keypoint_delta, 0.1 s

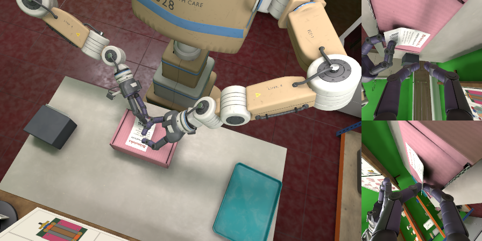R -79 752 290, 44 45 -78, 21 79 57, 0, tips 0 -6 146, 0 6 146. L -67 687 209, -74 67 -7, 10 0 -99, 8, tips 0 13 146, 0 -12 147. Base. Camera 854, 6 93 36, 100 -6 0

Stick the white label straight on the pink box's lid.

R499499497500508505501507506t500508496i500488494 L500500500500500496499500505t500500500i500500500
